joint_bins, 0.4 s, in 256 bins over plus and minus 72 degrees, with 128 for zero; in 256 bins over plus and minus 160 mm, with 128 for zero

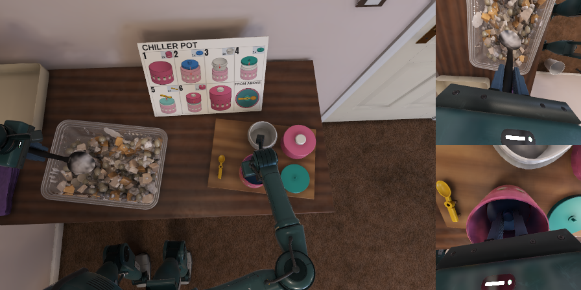R joints 105 76 -122 87 -85 73 0, 426 -502 904, 0 1 -100, 14 -99 -1, 21. L joints 102 31 -77 88 -77 105 -40, 477 123 1141, 0 -8 -100, -98 19 -1, 19. Torso joints 411. Base. Camera 263 -361 1904, 26 -1 -97, -6 -100 0

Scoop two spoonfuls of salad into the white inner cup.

128 128 128 128 128 128 128 88 128 128 128 128 128 128 128 21 128 128 128 128
